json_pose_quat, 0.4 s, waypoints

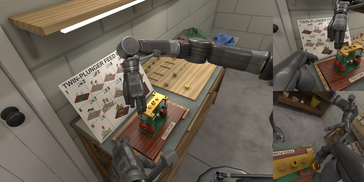R 564 -37 165, 0 1 -100, -42 91 1, 28, tips 15 25 124, 23 68 125, 6 69 125, -10 40 66, -21 39 60. L 519 139 152, -13 -60 -79, -89 43 -18, 96, tips 15 12 123, 21 -106 124, 4 -106 125, -13 -107 122, -28 -104 102. Base. Camera 426 362 610, 26 -71 -65, -96 -28 -8
{"right": {"position": [0.564, -0.037, 0.165], "rotation": [0.001, -0.216, 0.976, 0.003], "gripper": 0.028, "thumb": [0.015, 0.025, 0.124], "index": [0.023, 0.068, 0.125], "middle": [0.006, 0.069, 0.125], "ring": [-0.010, 0.040, 0.066], "little": [-0.021, 0.039, 0.060]}, "left": {"position": [0.519, 0.139, 0.152], "rotation": [0.220, 0.478, -0.816, 0.240], "gripper": 0.096, "thumb": [0.015, 0.012, 0.123], "index": [0.021, -0.106, 0.124], "middle": [0.004, -0.106, 0.125], "ring": [-0.013, -0.107, 0.122], "little": [-0.028, -0.104, 0.102]}, "base": [0.000, 0.000, 0.000]}

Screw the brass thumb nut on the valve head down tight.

{"right": {"position": [0.564, -0.036, 0.165], "rotation": [0.000, -0.216, 0.976, 0.002], "gripper": 0.018, "thumb": [0.015, 0.030, 0.124], "index": [0.023, 0.064, 0.125], "middle": [0.006, 0.064, 0.125], "ring": [-0.010, 0.040, 0.065], "little": [-0.021, 0.039, 0.059]}}
